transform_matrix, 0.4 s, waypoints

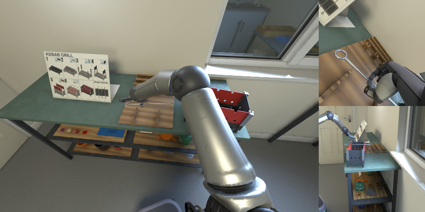R 632 -89 77, 0 0 -100, 91 -41 0, 0, tips 14 31 90, 16 44 92, 6 37 53, -8 35 47. Base. Head -18 48. Camera 127 -25 620, 63 -21 -74, -31 -95 0
matrix: 0.409 0.912 -0.001 0.632 0.912 -0.409 -0.002 -0.089 -0.002 0.000 -1.000 0.077; gripper: 0.000; thumb: 0.014 0.031 0.090; index: 0.016 0.044 0.092; middle: 0.006 0.037 0.053; ring: -0.008 0.035 0.047
base: 0.000 0.000 0.000
head: -0.315 0.838

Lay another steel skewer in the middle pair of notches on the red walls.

matrix: 0.014 1.000 -0.001 0.596 1.000 -0.014 -0.002 -0.136 -0.002 -0.001 -1.000 0.161; thumb: 0.015 0.037 0.087; index: 0.017 0.040 0.089
